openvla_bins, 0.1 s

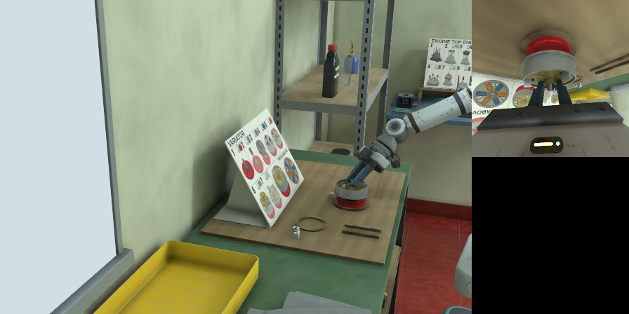R 390 80 1853, -66 75 0, 36 32 -88, 25. Base. Camera 799, 0 -94 -34

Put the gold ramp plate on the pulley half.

128 128 128 128 128 128 92 128 128 128
